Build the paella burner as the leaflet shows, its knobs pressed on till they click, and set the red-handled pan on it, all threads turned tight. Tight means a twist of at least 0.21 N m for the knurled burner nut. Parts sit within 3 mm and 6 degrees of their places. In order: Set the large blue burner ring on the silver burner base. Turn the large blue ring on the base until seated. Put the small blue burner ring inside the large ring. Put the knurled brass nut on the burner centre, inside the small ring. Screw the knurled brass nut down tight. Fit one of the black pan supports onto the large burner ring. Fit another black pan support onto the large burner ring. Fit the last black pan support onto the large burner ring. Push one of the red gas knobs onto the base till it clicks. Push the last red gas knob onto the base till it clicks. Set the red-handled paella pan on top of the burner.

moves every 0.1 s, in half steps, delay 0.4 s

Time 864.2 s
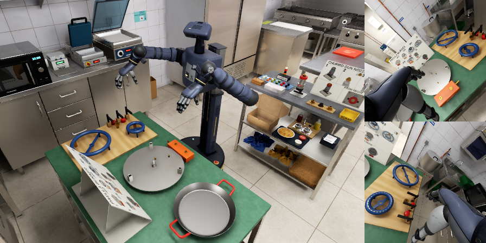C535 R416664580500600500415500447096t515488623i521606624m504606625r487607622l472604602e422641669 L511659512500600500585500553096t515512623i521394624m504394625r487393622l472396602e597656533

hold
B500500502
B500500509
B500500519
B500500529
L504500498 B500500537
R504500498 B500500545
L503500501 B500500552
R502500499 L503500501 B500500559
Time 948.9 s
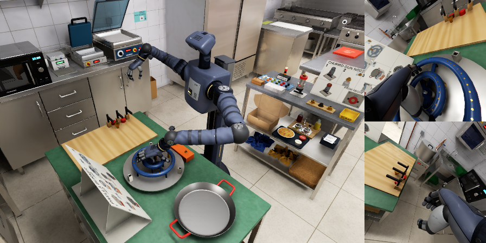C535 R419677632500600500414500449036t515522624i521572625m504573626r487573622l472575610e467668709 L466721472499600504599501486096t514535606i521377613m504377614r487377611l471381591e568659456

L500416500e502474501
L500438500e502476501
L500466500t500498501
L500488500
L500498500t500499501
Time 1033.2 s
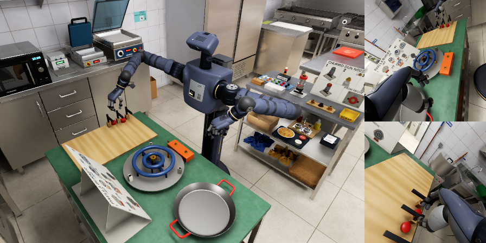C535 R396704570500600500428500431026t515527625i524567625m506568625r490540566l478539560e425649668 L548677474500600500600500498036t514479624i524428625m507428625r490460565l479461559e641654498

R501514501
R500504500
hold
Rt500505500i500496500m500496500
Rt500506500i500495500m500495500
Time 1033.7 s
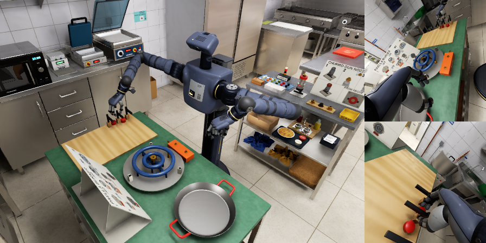C535 R396712570500600500428500431026t515527624i524567625m506568625r490540566l478539560e424651667 L548677474500600500600500498036t514479624i524428625m507428625r490460565l479461559e641654498

Rt500506500m500495500
Rt500505500i500495500m500495500
Rt500505500i500495500m500495500
Rt500505500i500495500m500495500
Rt500500499i500495500m500495500
Rt500499500i500495500m500495500
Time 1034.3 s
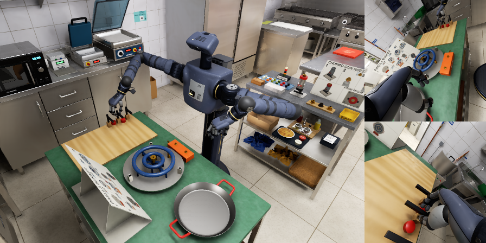C535 R395712570500600499428499431014t515533625i524562625m506562625r490540566l478539560e424651667 L548677474500600500600500498036t514479624i524428625m507428625r490460565l479461559e641654498

Rt500503499i500499499m500499499
Rt501511498i499499499m500499499r500500499l501500499
Rt502517495i499497498m500497498r500500497l501500497
Rt502517495i499494498m499494497
Rt501515495i499493498m499493497r500500497
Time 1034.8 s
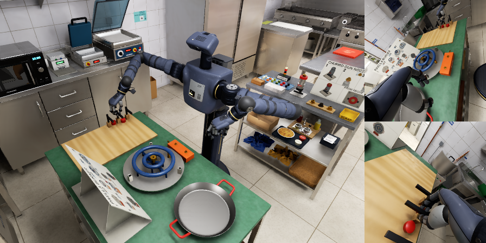C535 R395712570500600499428499431008t515533625i524556626m506556626r490540566l478539560e424651667 L548677474500600500600500498036t514479624i524428625m507428625r490460565l479461559e641654498

Rr500500497l500500498
R500496500l500500498
R500482500i498493497r500500497l500500498
R500464500r500500497l501501498
R500446500
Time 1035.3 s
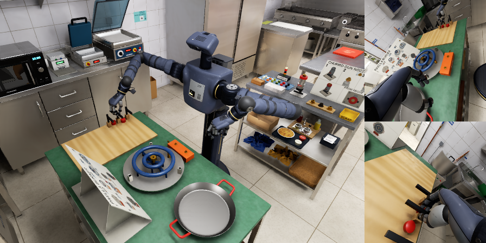C535 R396712570500600499428499431005t515537624i524557625m506557625r490540562l479540556e424651667 L548677474500600500600500498036t514479624i524428625m507428625r490460565l479461559e641654498

R500438500r500501498l500501498
R500444500
R500460500
R500480500r499501498l500501498
hold
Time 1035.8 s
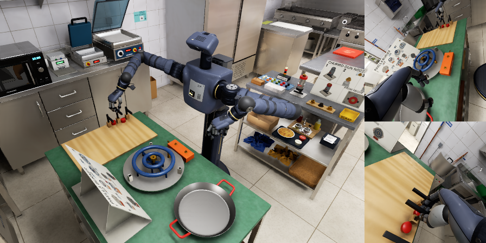C535 R395704570500600499428499431005t515537624i523557625m506557625r490540559l479540553e425650668 L548677474500600500600500498036t514479624i524428625m507428625r490460565l479461559e641654498

hold
R518498481500504500500r500502499
R537496461500510500500e482472464
R557494441500514500500e475458440 L501500499
R571494426500516500500
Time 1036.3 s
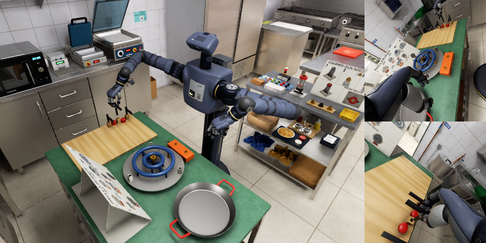C535 R395697570500600499428499431005t515537624i523557625m506557625r490541556l478542551e425649668 L548677474500600500600500498036t514479624i524428625m507428625r490460565l479461559e641654498

R578494419500518500500
R576494418499518501500
R578494419497518500500e486454376
R578494419499520499500e497454370
R578492419499520499500e507462368
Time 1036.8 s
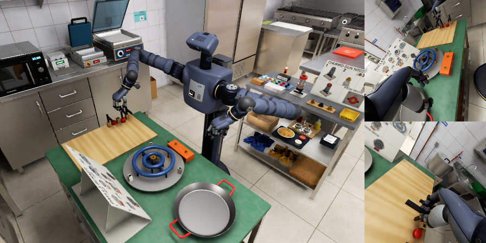C535 R409696556500600499420499440005t515537624i523557625m506557625r490543556l478542551e420641655 L548677474500600500600500498036t514479624i524428625m507428625r490460565l479461559e641654498

R579492418500518500500e517470367
R578492419499518501500e528476369
R578494419497518500500e540480375
R578494419497518500500
R576494421499518499500
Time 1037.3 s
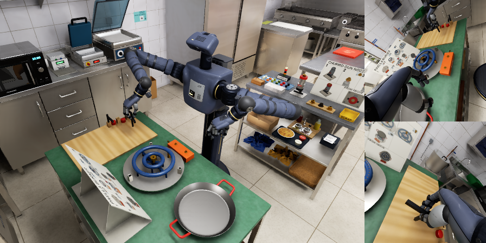C535 R430694534499600498411499455005t515537624i523557625m506557625r490543556l478542551e417629621 L548677474500600500600500498036t514479624i524428625m507428625r490460565l479461559e641654498

R575496422499518499500
R569500428499516501500
R547518454499510501500
R522532480
R504524496499502499500
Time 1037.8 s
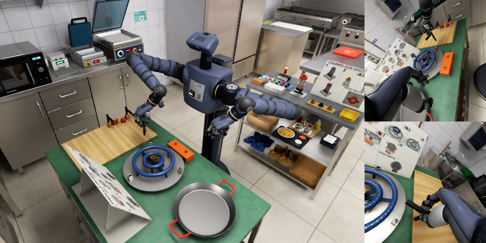C535 R453693510499600497404498473005t515537624i523557625m506557625r490543556l478542551e432625582 L548677474500600500600500498036t514479624i524428625m507428625r490460565l479461559e641654498

hold
hold
Rt501514495i499493498m500492496
R500500500
R499504501
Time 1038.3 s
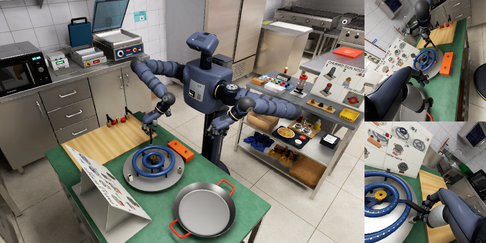C535 R459698503498600497402498478005t515537624i523557625m506557625r490543556l478542551e438628572 L548677474500600500600500498036t514479624i524428625m507428625r490460565l479461559e641654498

R497508503
R497510503
R499510501
R500510500
R500510500
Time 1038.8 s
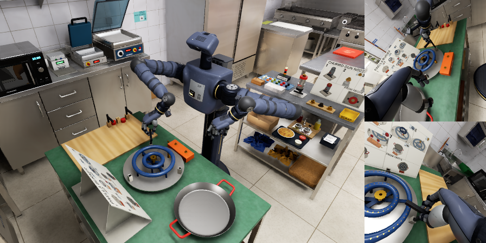C535 R459698503498600497403498478005t515537624i523557625m507557625r490543556l478542551e438629572 L548677474500600500600500498036t514479624i524428625m507428625r490460565l479461559e641654498

R500510500
R501510501
R500510503
R499510501501500501500
R500510500
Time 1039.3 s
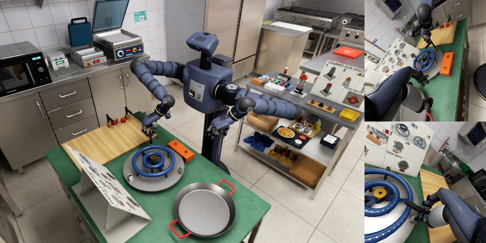C535 R459702503498600497403498478005t515537624i523557625m507557625r490543556l478542551e437630572 L548677474500600500600500498036t514479624i524428625m507428625r490460565l479461559e641654498

R500510500
R500510500
R500510500
R501510501
R501510501
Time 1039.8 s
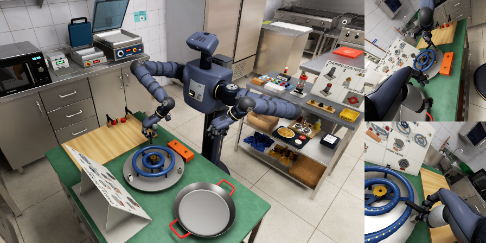C535 R459705503498600497403497478005t515537624i523557625m507557625r490543556l478542551e437632571 L548677474500600500600500498036t514479624i524428625m507428625r490460565l479461559e641654498

R500510500
R500510500
hold
hold
R499502501t501511496i499495498m499494497
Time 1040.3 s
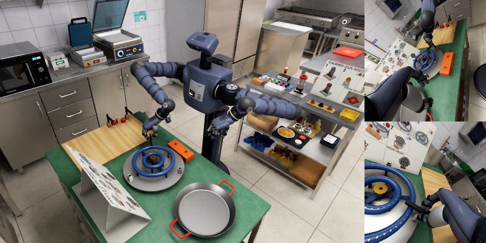C535 R459708503498600497403497478005t515537624i523557625m507557625r490543556l478542551e437633570 L548677474500600500600500498036t514479624i524428625m507428625r490460565l479461559e641654498

R499502501t500504499i500498499m500498499
Rt500499500i500501500m500501500
Rt500498500i500502500m500502500
Rt500497500i500503500m500503500
Rt500496500i500504500m500504500
Rt500492500i500508500m500508500r500499502l500499501
Rr500498506l501498506
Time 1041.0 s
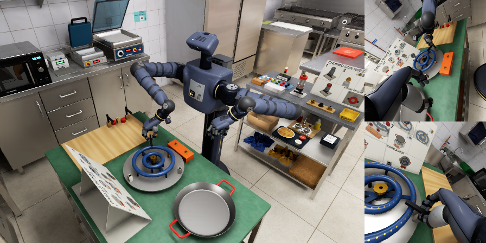C535 R459709503498600497403497478008t515535625i524558625m507558625r490543556l478542551e437634570 L548677474500600500600500498036t514479624i524428625m507428625r490460565l479461559e641654498

Rr500498505l500498504
Rr500497505
R500496500r500498503l501499503
R500478500r500499503l501499503
R500458500
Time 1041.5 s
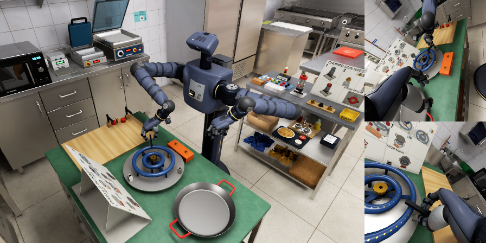C535 R459709503498600497403497478025t514527625i524567625m507567625r490541560l479540555e437634570 L548677474500600500600500498036t514479624i524428625m507428625r490460565l479461559e641654498

R501452501r500500502l500500502
R501456501r500501502
R500472500
hold
hold
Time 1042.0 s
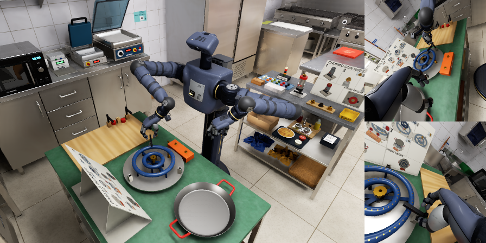C535 R459702503498600497403497478026t515526625i524567625m507567625r490539564l479539558e437630571 L548677474500600500600500498036t514479624i524428625m507428625r490460565l479461559e641654498

hold
hold
R501502501500500497500
R507506504500502492500e497500503
R511512505501502487500e496500504
R517516508502502480500e493500507
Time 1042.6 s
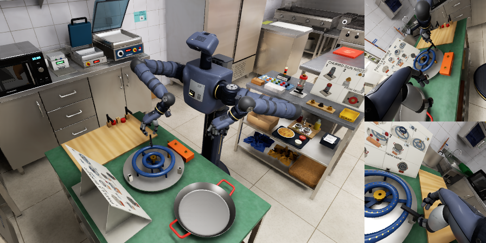C535 R459698503498600497403497478026t514526625i524567625m507567625r490540566l479539559e438629572 L548677474500600500600500498036t514479624i524428625m507428625r490460565l479461559e641654498

R524520509502504474500e490502510
R531520511502504469500e489504512
R541524512502506460500e486508512
R547524512502510455500m500504503e483510514
R557526513503512448500m499505503e482514516
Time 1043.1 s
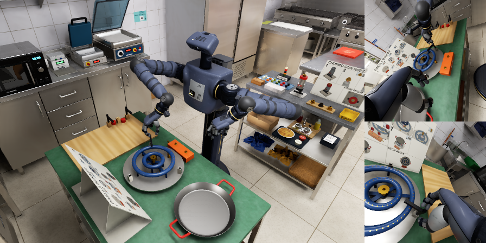C535 R463701505512599498403512480025t514526625i524567625m507566624r490540566l479539559e436629573 L548677474500600500600500498036t514479624i524428625m507428625r490460565l479461559e641654498

R561516506500514442500e479516519
R564494503497518439500m500500499e478510523
R565480499496522435500e478508526
R563468492496528432500e477512527
R555454481494534431500e475516529
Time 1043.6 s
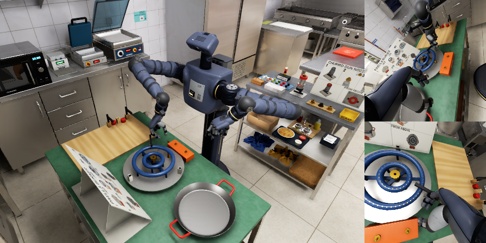C535 R476705507547588497412546488026t514526625i524567625m506568626r490540566l479539559e433630576 L548677474500600500600500498036t514479624i524428625m507428625r490460565l479461559e641654498

R545442471494540428500e475514532
R530430463493544427500e477514533
R508420455493550427500e477518533
R483414448494556425500e475518537
R456414441496562427500e475518540
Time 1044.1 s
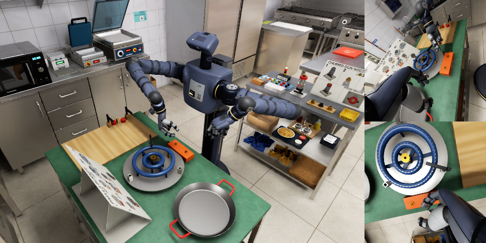C535 R496694503588539472460592504026t514526625i524567625m506568625r490540566l479539559e426633584 L548677474500600500600500498036t514479624i524428625m507428625r490460565l479461559e641654498

R429420441497568428500e477522539
R403430443500572431500e478520540
R376446450504576432500e480520541
R352464463508580431500e480522544
R336484481514582428500
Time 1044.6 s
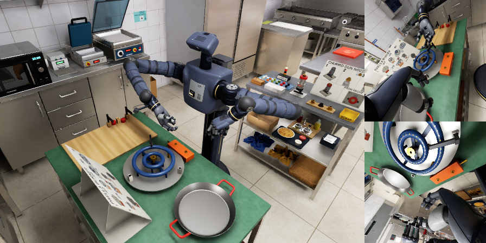C535 R490672488571486431522597503026t515526625i524567625m506568625r490540566l479539559e422636592 L548677474500600500600500498036t514479624i524428625m507428625r490460565l479461559e641654498

R322504501518586423500
R314520526521590418500e483532553
R316534553521590409500e483540558
R330546578518590401500
R349548599512590395500
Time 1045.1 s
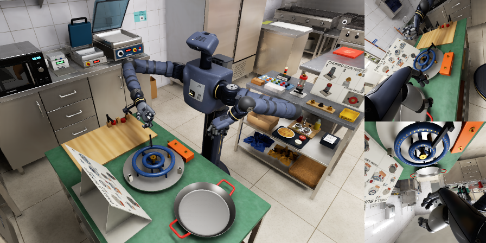C535 R444661477480475405573561469026t515526625i524567625m506568625r490540566l479539559e415642606 L548677474500600500600500498036t514479624i524428625m507428625r490460565l479461559e641654498

R372548613505588397500e493542565
R398542618498584401500e496544568
R419536616493578410500e500538564
R437528612491574420500e504526559
R454524606491570428500e505522552
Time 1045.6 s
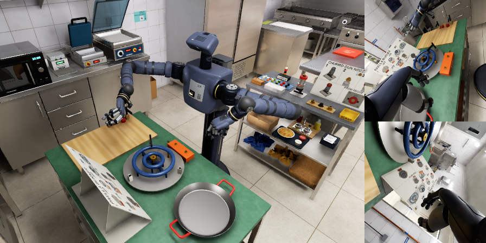C535 R398675501422540453553504415026t515526625i524567625m506568625r490540566l479539559e412653622 L548677474500600500600500498036t514479624i524428625m507428625r490460565l479461559e641654498

R467518598492564437500e508520549
R475516592493558444500e508516544
R482510585495554451500e509514542
R489508578496548458500e509512537
R494504567496542463500e509504534
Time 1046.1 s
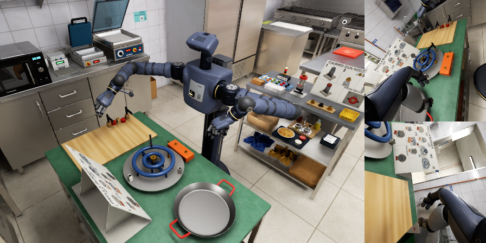C535 R384685532454588492482482403026t515526625i524567625m506568625r490540566l479539559e413660638 L548677474500600500600500498036t514479624i524428625m507428625r490460565l479461559e641654498

R497504555498536470500e508504527
R498500545498530476500e506502520
R499500535498524482500e505504513
R499500527500518489500
R500500514501510493500
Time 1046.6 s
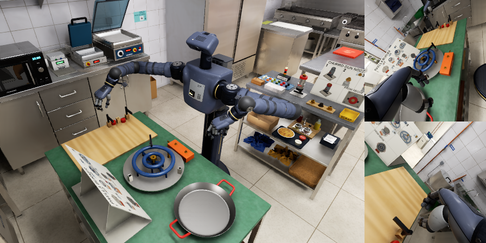C535 R382688553489599500438493422026t515526625i524567625m506568625r490540566l479539559e416663648 L548677474500600500600500498036t514479624i524428625m507428625r490460565l479461559e641654498

R500498506
hold
R500500500500500500500
hold
hold
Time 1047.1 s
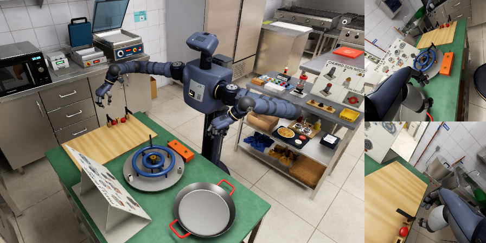C535 R383688559500600500427500431026t515526625i524567625m506568625r490540566l479539559e417663651 L548677474500600500600500498036t514479624i524428625m507428625r490460565l479461559e641654498

R500520500
R500548500
R500562500
R499558499
R500540497
R501516499
hold
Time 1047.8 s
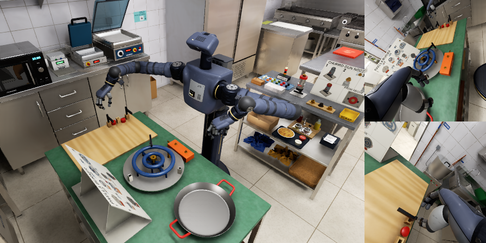C535 R383693559500600500427500431026t515526625i524567625m506568625r490540566l479539559e417665652 L548677474500600500600500498036t514479624i524428625m507428625r490460565l479461559e641654498

hold
R501514501497500500500
R501528501
R500536500500498500500
R500536500
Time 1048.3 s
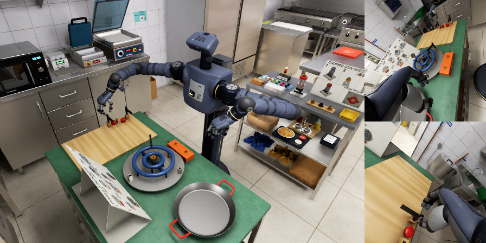C535 R383702558500600500427500431026t515526625i524567625m506568625r490540566l479539559e418667653 L548677474500600500600500498036t514479624i524428625m507428625r490460565l479461559e641654498

R500534500500500500500
R500526500
R500514500
R500504500
hold
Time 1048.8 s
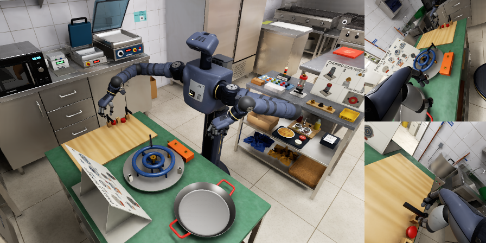C535 R383709558500600499428500431026t515526625i524567625m506568625r490540566l479539559e418669654 L548677474500600500600500498036t514479624i524428625m507428625r490460565l479461559e641654498

Rt500505500i500496500m500497500
Rt500506500i500495500m500496500
Ri500495500m500496500
Rt500505500i500495500m500496500
Rt500505500i500495500m500496500
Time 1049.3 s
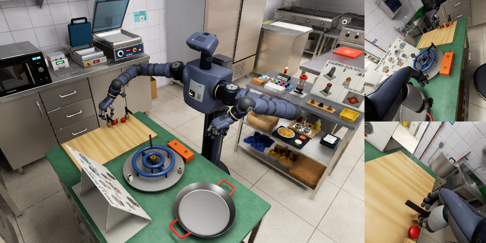C535 R383712558500600499428499431026t515526625i524567625m506568625r490540566l479539559e418670654 L548677474500600500600500498036t514479624i524428625m507428625r490460565l479461559e641654498

Rt500505500i500495500m500496500
Rt500505500i500495500m500496500
Rt500501500i500498500m500496501
Rt500500499i500500499m500496500
Ri500500499m500495500
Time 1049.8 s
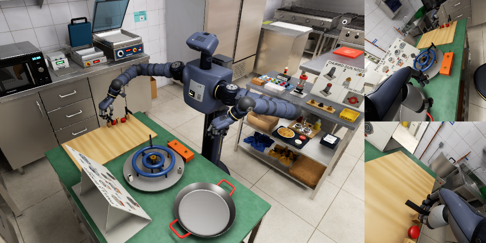C535 R383712558500600499428499431010t515535625i524559626m506561625r490540566l479539559e418670654 L548677474500600500600500498036t514479624i524428625m507428625r490460565l479461559e641654498

Rt501507498i500496499m500499499
Rt501513497i499494499m500497498r500500498l500501499
Rt502518495i498492498m499495497r500500497l501500497
Ri498491497m499493497
Rr500500497l501500497
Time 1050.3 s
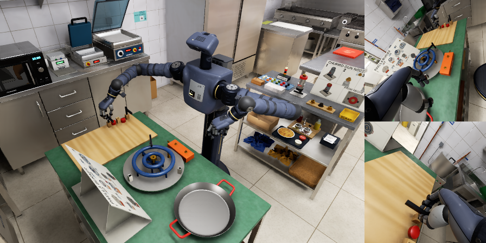C535 R383712558500600499428499431007t515534625i524557625m506556626r490540566l479539559e418670654 L548677474500600500600500498036t514479624i524428625m507428625r490460565l479461559e641654498

Rr500500497
R500496500l500500498
R500478500r500500497l500500498
R500452500
R501428501r500501497l500501498
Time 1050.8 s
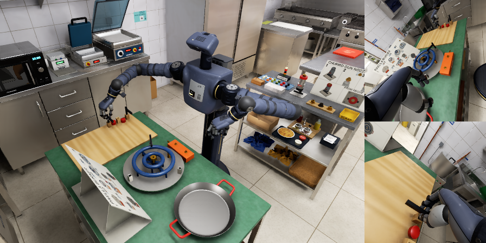C535 R383712558500600499428499431005t515537625i524557626m506557625r490540562l479539555e418670654 L548677474500600500600500498036t514479624i524428625m507428625r490460565l479461559e641654498

R501414501
R500410500
R500414500r499501499l500501499e493472487
R500430500
R500448500
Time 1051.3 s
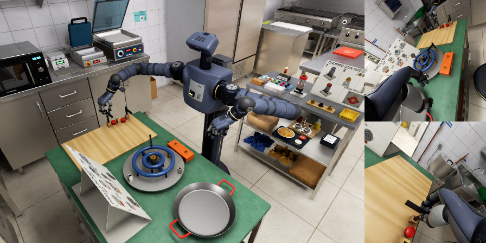C535 R383698559500600499428499431005t515537625i524556626m506557626r490541558l479540552e418667653 L548677474500600500600500498036t514479624i524428625m507428625r490460565l479461559e641654498

R500474500r500501499l500501499
R500490500
hold
hold
B500500501
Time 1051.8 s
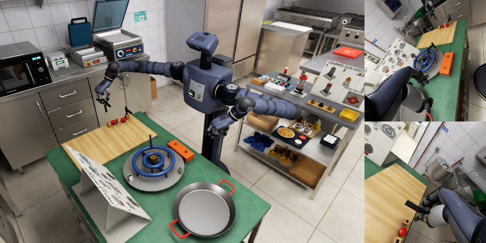C535 R383682558500600499428499431005t515537625i524556626m506557626r490542557l478541551e416662650 L548677474500600500600500498036t514479624i524428625m507428625r490460565l479461559e641654498

B500500509
B500500523
L503500500 B500500539
R504498496 B500500553
L504500499 B500500563
R503498497 L504500499 B500500568
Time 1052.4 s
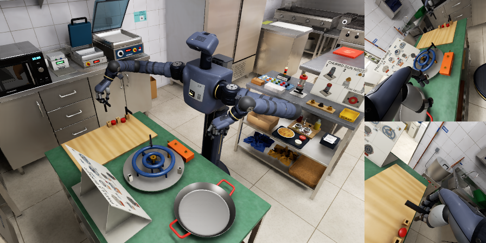C535 R383682556500600499429499430005t515537625i524556626m506557626r490542556l478542551e415662646 L550677474500600500600500500036t514479624i524428625m507428625r490460565l479461559e644654501

B500500569
B500500567
Rt501515495i498490496r500501499 B500500561
B500500551
L498500501 B500500538
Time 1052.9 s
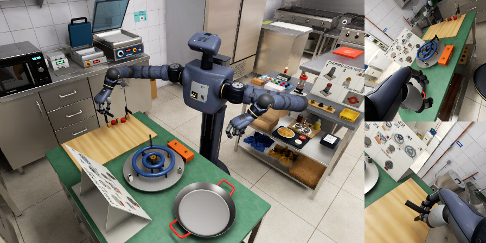C535 R395682525500600499444500417005t515537625i524556626m506557626r490542556l478542551e408662621 L574677477500600500598500519036t514479624i524428625m507428625r490460565l479461559e660654520

B500500522
R497500503
R495500504 L496498500
hold
L500500500
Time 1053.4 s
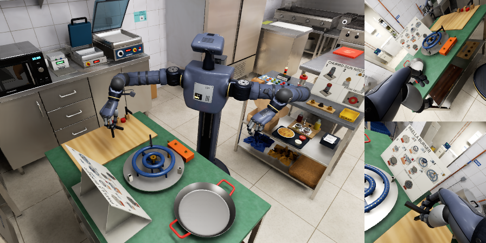C535 R413682495500600500462500407005t514536625i524556625m506557626r490543556l478542551e405662592 L598677485500600500592500539036t514479624i524428625m507428625r490460565l479461559e673654546

hold
hold
hold
R512502482500488500500
R525508460499472498500t503515495
